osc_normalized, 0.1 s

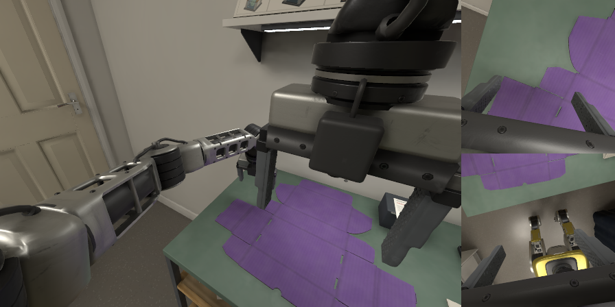R 277 50 388, 0 0 -100, 0 -100 0, 107. L 641 279 108, 24 2 -97, 15 -99 2, 110. Base. Head 33 29. Camera 116 50 534, 73 48 -48, 55 -84 0

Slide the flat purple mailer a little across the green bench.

[0.105, -0.053, -0.085, -0.004, -0.009, -0.007, -0.62, 0.000, 0.000, -0.077, 0.000, 0.000, 0.000, -0.27, 0.000, 0.000, 0.000, 0.000, 0.000]
